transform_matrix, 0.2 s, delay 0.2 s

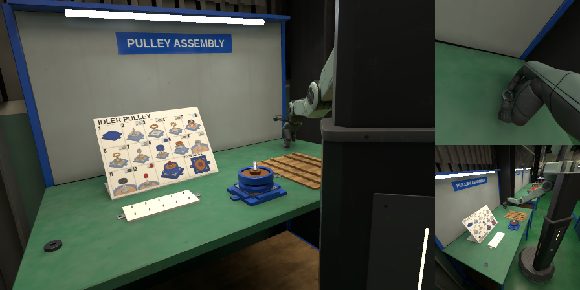R 826 276 -10, 1 11 -99, 98 18 3, 15, tips 22 31 128, 23 78 130, 8 53 87, -13 48 78. Base. Camera -558 145 352, 91 34 -23, 34 -94 -7
matrix: -0.180 0.984 0.008 0.826 0.978 0.178 0.106 0.276 0.103 0.027 -0.994 -0.010; gripper: 0.015; thumb: 0.022 0.031 0.128; index: 0.023 0.078 0.130; middle: 0.008 0.053 0.087; ring: -0.013 0.048 0.078
base: 0.000 0.000 0.000

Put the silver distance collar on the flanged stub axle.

matrix: -0.180 0.984 0.009 0.824 0.978 0.178 0.106 0.275 0.103 0.028 -0.994 0.015; gripper: 0.000; thumb: 0.022 0.037 0.127; index: 0.024 0.071 0.128; middle: 0.008 0.053 0.082; ring: -0.013 0.048 0.072
